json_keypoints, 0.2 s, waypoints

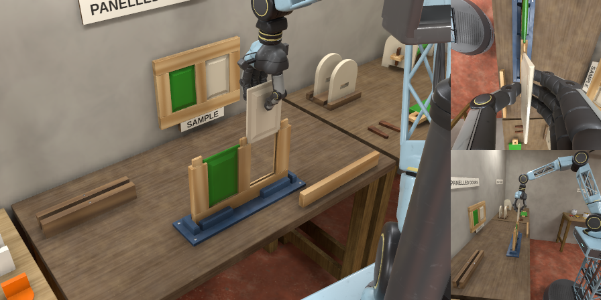R 723 -133 1189, 7 1 -100, 99 14 7, 10, tips 0 -19 176, 30 15 178, 0 15 178, -30 15 178. Base. Camera -252 526 1814, 73 -40 -56, -49 -87 -1
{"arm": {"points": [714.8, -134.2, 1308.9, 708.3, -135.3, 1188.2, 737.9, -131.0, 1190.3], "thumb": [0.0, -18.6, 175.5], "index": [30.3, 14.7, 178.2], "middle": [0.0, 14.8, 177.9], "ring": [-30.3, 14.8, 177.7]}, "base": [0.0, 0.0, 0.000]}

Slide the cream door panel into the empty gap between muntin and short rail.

{"arm": {"points": [714.5, -135.1, 1283.8, 712.9, -135.5, 1163.4, 732.6, -132.6, 1164.8], "thumb": [0.0, 3.8, 165.0], "index": [30.3, 2.1, 173.5], "middle": [0.0, 1.9, 172.9], "ring": [-30.3, 3.0, 172.9]}, "base": [-0.1, 0.0, 0.000]}
